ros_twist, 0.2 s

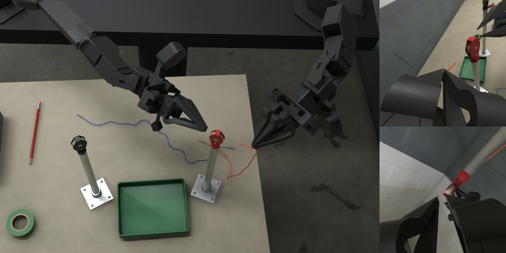R 591 84 305, 60 79 11, -41 43 -80, 12. L 629 191 305, 59 -66 -46, -76 -27 -60, 1. Camera 1031 22 1178, -45 4 -89, 1 100 4

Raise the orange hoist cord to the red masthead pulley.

right_twist: {linear: {x: 0.000, y: 0.000, z: 0.000}, angular: {x: 0.00, y: 0.00, z: 0.00}}
right_gripper: {position: 0.012}
left_twist: {linear: {x: 0.005, y: 0.009, z: 0.004}, angular: {x: -0.02, y: -0.01, z: 0.00}}
left_gripper: {position: 0.001}
